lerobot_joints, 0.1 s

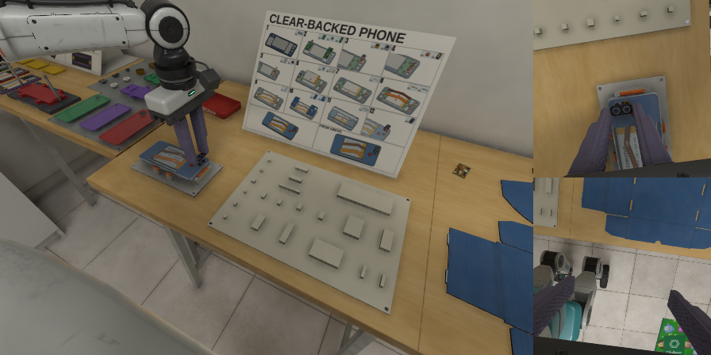R joints 170 58 -122 107 -41 115 -132, 279 -305 1199, 0 0 -100, 0 -100 0, 128. L joints 115 65 -117 98 99 -84 -60, 459 383 909, 0 0 -100, -100 0 0, 29. Torso joints 316. Base. Head 28 46. Camera 141 38 1286, 61 33 -72, 47 -88 0
{"right_j1.pos": 169.6, "right_j2.pos": 57.5, "right_j3.pos": -122.4, "right_j4.pos": 106.7, "right_j5.pos": -41.4, "right_j6.pos": 115.3, "right_j7.pos": -131.6, "right_grip.pos": 100, "left_j1.pos": 114.8, "left_j2.pos": 64.7, "left_j3.pos": -117.2, "left_j4.pos": 97.6, "left_j5.pos": 99.4, "left_j6.pos": -84.1, "left_j7.pos": -60.2, "left_grip.pos": 23, "t1.pos": 316.2, "forward.pos": 0.0, "left.pos": 0.0, "turn_left.pos": 0.0, "pan.pos": 28.0, "tilt.pos": 45.9}

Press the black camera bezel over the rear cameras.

{"right_j1.pos": 169.5, "right_j2.pos": 57.5, "right_j3.pos": -122.4, "right_j4.pos": 106.7, "right_j5.pos": -41.4, "right_j6.pos": 115.2, "right_j7.pos": -131.6, "right_grip.pos": 100, "left_j1.pos": 114.8, "left_j2.pos": 64.7, "left_j3.pos": -117.2, "left_j4.pos": 97.7, "left_j5.pos": 99.3, "left_j6.pos": -84.1, "left_j7.pos": -60.2, "left_grip.pos": 21, "t1.pos": 316.2, "forward.pos": -0.1, "left.pos": 0.1, "turn_left.pos": 0.0, "pan.pos": 28.0, "tilt.pos": 45.9}
